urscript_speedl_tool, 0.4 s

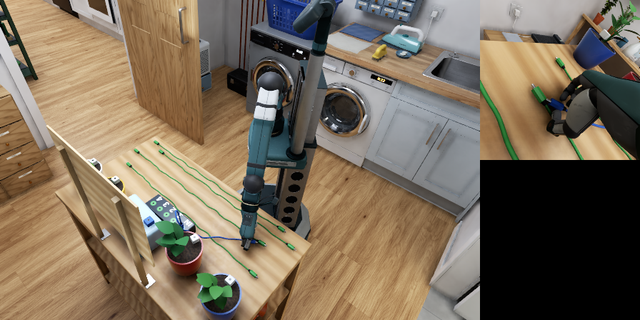R 80 1039 651, 9 100 -3, -32 0 -95, 14, tips 17 27 106, 17 67 108, 6 44 74. Base. Camera 1038, 3 69 73, 100 -4 0

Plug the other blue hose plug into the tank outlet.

speedl(in_tool([0.000, 0.001, 0.001, 0.00, 0.00, 0.00]), a=5)
rq_move(232)
set_thumb([0.000, 0.003, -0.002])
set_index([0.003, -0.018, 0.000])
set_middle([0.000, 0.000, 0.000])
set_base([0.000, 0.000, 0.000])
